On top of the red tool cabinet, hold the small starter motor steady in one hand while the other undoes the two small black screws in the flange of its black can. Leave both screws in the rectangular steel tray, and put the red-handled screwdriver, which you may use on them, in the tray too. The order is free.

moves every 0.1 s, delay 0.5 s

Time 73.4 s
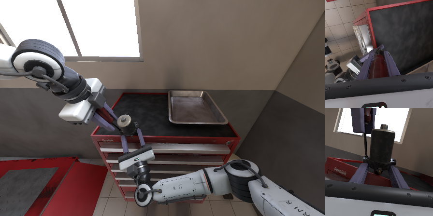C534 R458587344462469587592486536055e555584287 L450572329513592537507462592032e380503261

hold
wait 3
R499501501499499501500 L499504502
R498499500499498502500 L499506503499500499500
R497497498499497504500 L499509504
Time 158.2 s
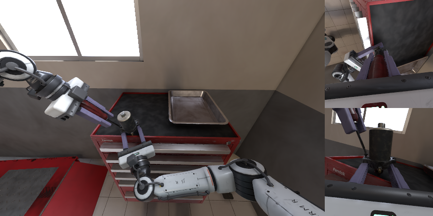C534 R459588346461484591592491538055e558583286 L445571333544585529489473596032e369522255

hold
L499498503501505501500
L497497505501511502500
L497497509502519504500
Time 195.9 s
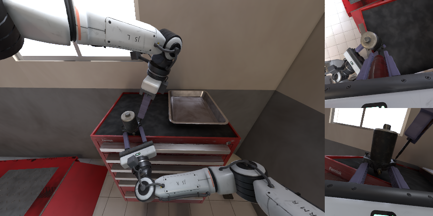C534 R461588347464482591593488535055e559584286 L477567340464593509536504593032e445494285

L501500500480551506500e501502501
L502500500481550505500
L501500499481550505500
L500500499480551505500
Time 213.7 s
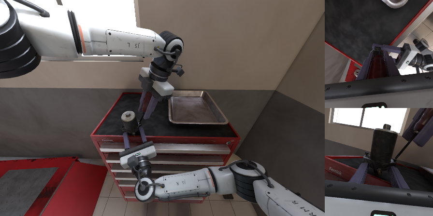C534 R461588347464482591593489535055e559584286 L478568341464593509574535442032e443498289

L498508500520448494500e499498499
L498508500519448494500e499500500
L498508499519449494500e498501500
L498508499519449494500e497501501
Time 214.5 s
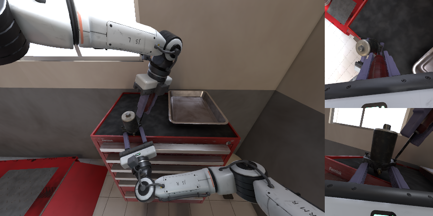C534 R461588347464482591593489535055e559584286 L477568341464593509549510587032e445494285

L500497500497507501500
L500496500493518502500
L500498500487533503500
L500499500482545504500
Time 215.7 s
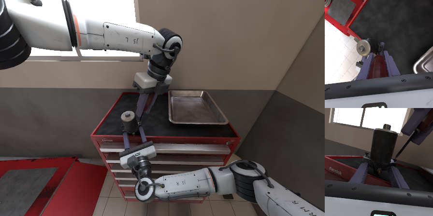C534 R461588347464482591593488535055e559584286 L477567341464593510578524558032e442497288

L501501500480551505500e498505503
L501500499480551505500
L501500499480551505500
L500500499480551505500
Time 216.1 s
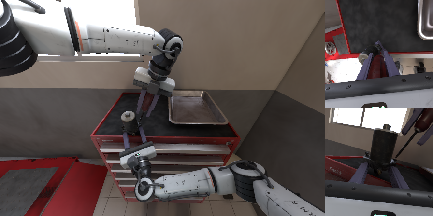C534 R461588347464482591593488535055e559584286 L477567341464593510590538479032e441499290

L500500499480551505500
L500500498480551505500
L500500499480551505500
L500500499480551506500e499503501
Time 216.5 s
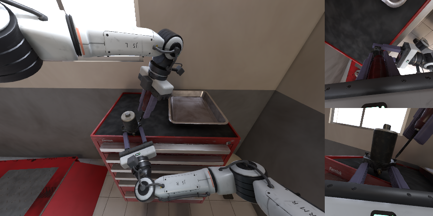C534 R461588347464482591593488535055e559584286 L478567340464593509543526414032e440502291

L499500499481551506500
L500499499480551505500e499501500
L499499499480551505500e501496498
L499499500480551505500
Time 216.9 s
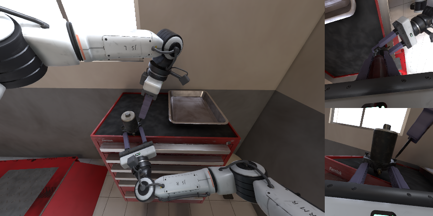C534 R461588347464482591593488535055e559584286 L478567340465593509468497405032e438505293

L499499500480551505500
L499501501481547505500
L499500500489529503500
L500500500496510501500
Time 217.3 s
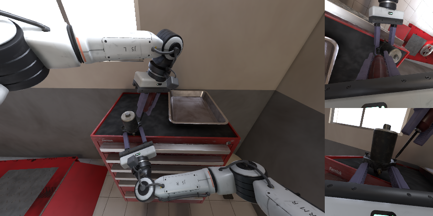C534 R461588347464482591593488535055e559584286 L477567339464593509413470460032e438504293

hold
L500500500500500500500
hold
hold
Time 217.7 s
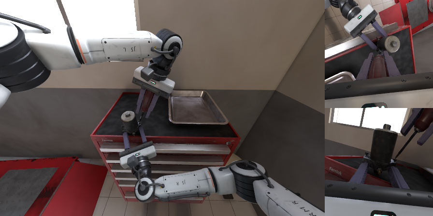C534 R461588347464482591593488535055e559584286 L477567339464593509411463526032e437506294

hold
L500502501501499500500
L500504501502498500500
R500498500501500499500 L500506500501498499500
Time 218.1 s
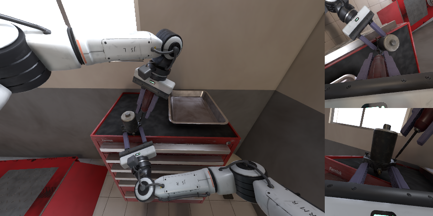C534 R461588347464482591593488535055e559584286 L477567339464593509411463528032e437506294

R500495500502500498500e500494504 L500507500500498499500
R500494500 L500508500503491498500
L500508500507481497500e498499499
L500508500512467495500e499497499
L500508501516455494500e500498499
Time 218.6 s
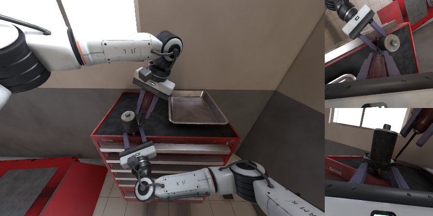C534 R461588347464482591593489535055e559584286 L477568340464593510411462525032e437506294

L500508501518450493500e500498499
L500508501519449493500
L500508501519449494500
L500508501519449494500
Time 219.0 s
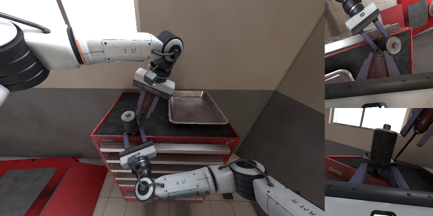C534 R461588347464482591593489535055e559583286 L477568340464593510407464494032e438505293

L500508501519449494500
L499508501519448493500
L499508501519448493500e501494497
L499508501519449494500
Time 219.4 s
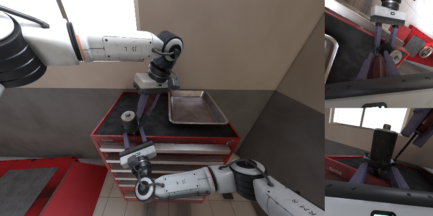C534 R461588347464482591593489535055e559583287 L478568340464593510438484423032e439503292

L499508501519449494500
L499508501519449494500
R500494500 L498507501519448493500
L498507500519448493500
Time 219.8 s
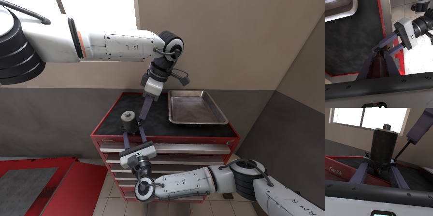C534 R461588347464482591593489535055e559583286 L478568340464593509510514401032e441501290

L498508500519449494500e502493495
L499508500519449495500
L498508500519448494500
L498508499519449494500
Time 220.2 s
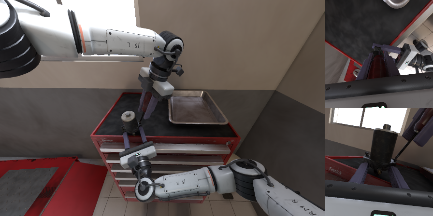C534 R461588347464482591593489535055e559583286 L477568341464593509575535444032e443498289

L498508499519449494500e498499499
L499508499519448494500e497501501
L498508499519448494500e495502502
L499508499519449494500e498500500
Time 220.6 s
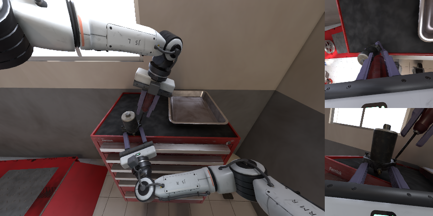C534 R461588347464482591593489535055e559583286 L477568341464593509591533524032e445495286

L499508499519449494500
R500495500 L499507499518452494500
R500498500501500499500 L500503499511470496500
R499501500 L500499499504491499500
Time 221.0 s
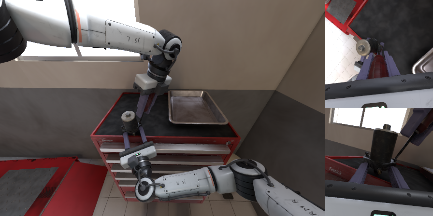C534 R461588347463482591593489535055e559583286 L477568341464593509547509588032e445494285

R499501500500500499500 L500497499498507501500
L500497500493519502500
R500502500 L500498500487533503500
L500499501482544505500
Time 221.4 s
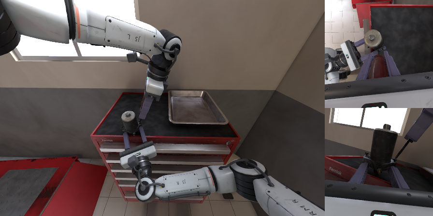C534 R461588347463482591593488535055e559583286 L477568340464593509486485598032e447491283

L501499501481549505500
L501500501481551505500
L500500500480551505500
L501500500480551506500
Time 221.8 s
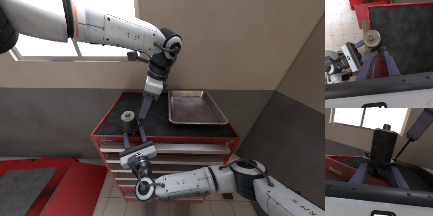C534 R461588347463482591593488535055e559583286 L477567340464593510514495599032e445492284

L501500501481551505500e499504503
L501500501481550505500
L501500500480550505500e499503502
L501501500480551505500
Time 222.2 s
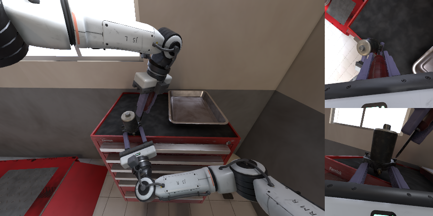C534 R461588347463482591593488535055e559583286 L477567340464593509577524559032e442496287

L501500499480551505500
L500500499480551505500
L500500499480551505500
L501501499480551505500
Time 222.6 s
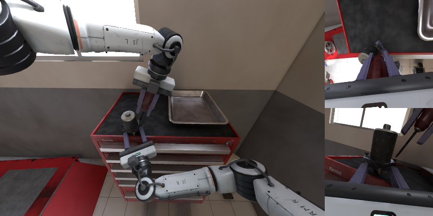C534 R461588347463482591593488535055e559583286 L477567340464593509591537481032e442498289

L501500499481551505500
L500500499481551506500
L499500499480551506500e499503501
L500500499480550505500
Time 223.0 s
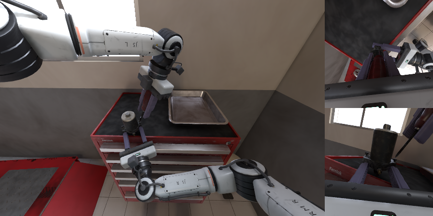C534 R461588347463482591593488535055e559584286 L477567340464593509545526415032e440501291

L500499499480550505500
L499500500480551506500
L499500500480551506500e500497498
L499499500480551505500
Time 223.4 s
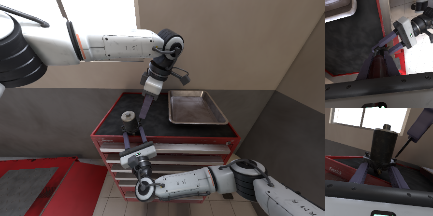C534 R461588347463482591593488535055e559584286 L478567340464593510470498405032e439504292

L500499499480551505500e498500500
L499501500481547505500
L499500500489529503500
L499500500496510501500
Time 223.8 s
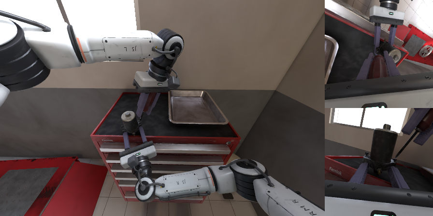C534 R461588347463482591593488535055e559583286 L477567339463593509415471457032e438505293

hold
L500500501500500500500
hold
hold
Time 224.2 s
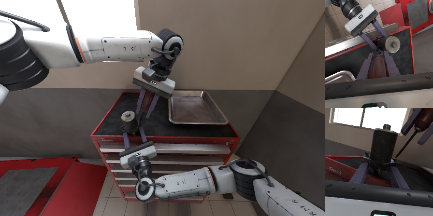C534 R461588347463482591593489535055e559584286 L477567339464593509410463523032e438505293

L501500500
L501501501
L500503501
R500498500501500499500 L500506501
R500496500502500498500 L500507500500499499500
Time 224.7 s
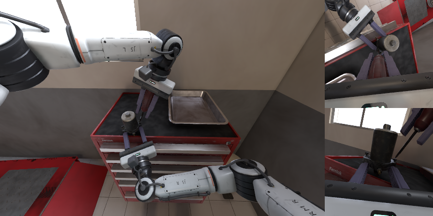C534 R461588347463482591593488535055e559584286 L477567339464593509411463525032e438506293

R500495500 L500507500503492498500
R500495500502501498500 L500507500507481496500
L501507501512467495500
L501507501517455494500e500497498
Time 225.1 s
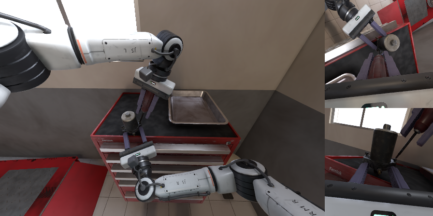C534 R461588347463482591593489535055e559584286 L477568340463593510411462525032e438506294

L501507501520450494500e500495497
R500495500 L500507501520449493500e500496498
L500507502520449493500e500497498
L500507502520449493500e500497499
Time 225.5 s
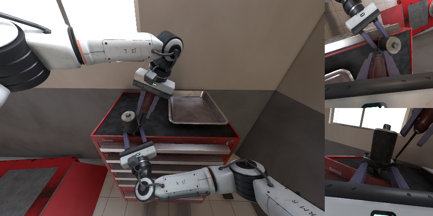C534 R461588347464482591593489535055e559584286 L477568340464593509407464494032e438506293

L500507502520449494500e501496498
L500507502519448493500e501496498
L499507502520448493500
L499507502520449494500
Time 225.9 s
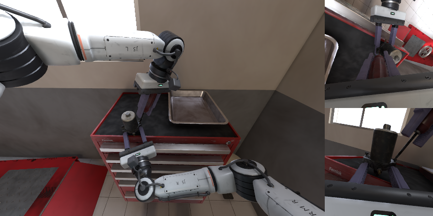C534 R461587347464482591593489535055e559584286 L478568340463593510438483423032e440503292

L499507501520449494500
L499507501520449494500
L498507501520449493500
L498507501519449493500e502493495
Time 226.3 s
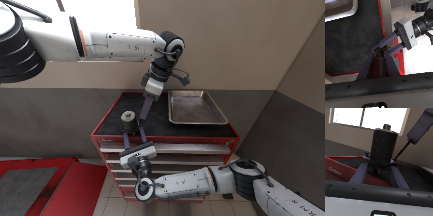C534 R461588347464482591593489535055e559584286 L478568340463593509510514401032e442500290

L498507501519448494500
L499507500520448494500
L498507500520449494500
L498507500519449494500e499497498
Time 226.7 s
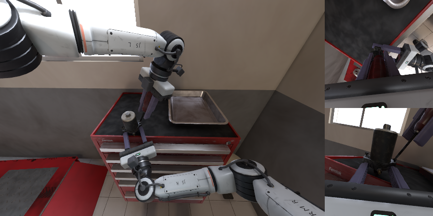C534 R461588347464482591593488535055e559584286 L478568341463593509575535444032e443498289

L499507500519449494500e498499500
L499507499520448494500e495501501
L499507499520448494500e495501501
L499507499520449493500e496499500
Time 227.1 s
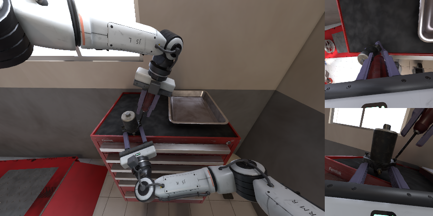C534 R461587347464482591593488535055e559584286 L477568341464593509591533524032e445494286

L499507499519449493500e496500501
L500507499518452494500e498500500
R499498500501500499500 L500503499512470496500
R499501499500500499500 L501499499504491499500
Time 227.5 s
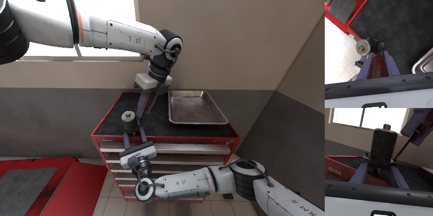C534 R461588347464482591593488535055e559584286 L477568341464593509547510588032e445494285

R499502499 L500498499497507500500
L501497500493519501500
R500503500499499500500 L501498501487533502500
L500499500483544504500
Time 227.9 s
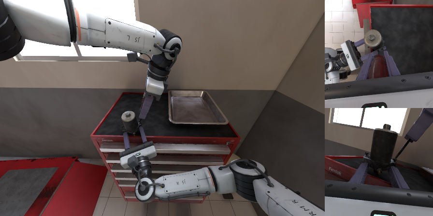C534 R461587347464481591593488535055e559584286 L477567340464593510486484598032e446493284

L500500501481549505500
L500499501481550506500
L501500501481550506500
L501500500480550505500e500503502
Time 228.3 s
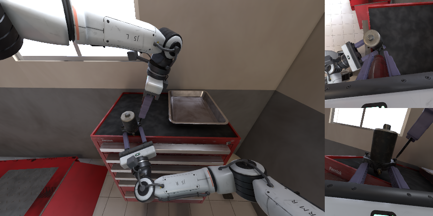C534 R461588347463482591593488535055e559584286 L477567340464593509514495599032e444494285

L501500500480550505500
L501500500481551505500
L501500500480551505500
L501500500480550505500
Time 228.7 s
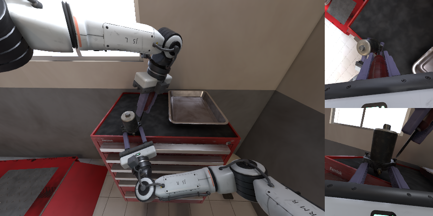C534 R461588347463482591593489535055e559584286 L477567340464593509576524560032e442498288

L501500500481550505500
L501500500481550505500
L501500499480551505500e500504502
L500500499480551506500
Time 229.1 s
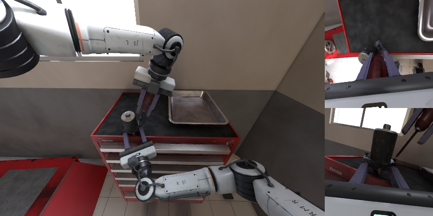C534 R461588347463482591593489535055e559584286 L477567340464593509591537482032e441500290

L500500499480550505500
L500500499480550505500
L500500499480550505500
L500500499480551505500
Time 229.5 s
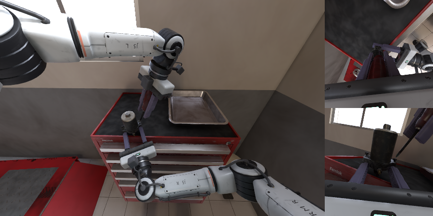C534 R461588347463482591593489535055e559584286 L478567340464593509547527416032e440502291

L500500499480551505500e499497499
L499500500481550506500e501493497
L500499500481550506500
L500500500480551505500
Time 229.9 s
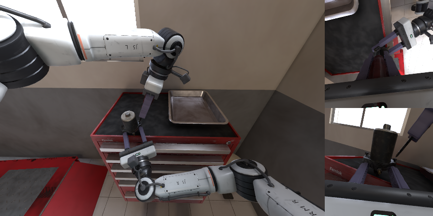C534 R461588347463482591593489535055e559584286 L478567340464593509472499404032e439505293

L499500500480550505500e498499499
L498500500482547505500e500495497
L500499500489529503500
L500500500496510501500
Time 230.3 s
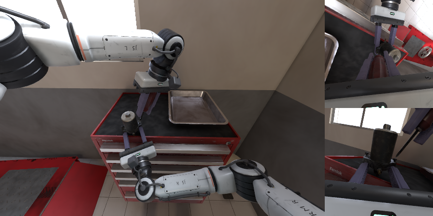C534 R461588347463482591593489535055e559584286 L478567340463592510416472454032e439504293

hold
hold
L499500500
L499501500499499500500
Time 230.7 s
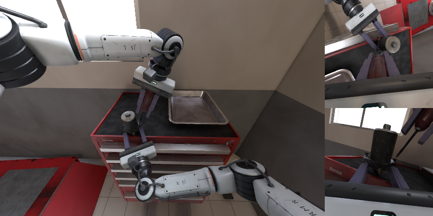C534 R461588347463482591593489535055e559584286 L477567340464593510409463520032e438504292

L499502501
R500501500 L500504501
R501498500501500499500 L500506501
R501496500502501498500 L500506500500499499500
R501495500 L500507500503492498500
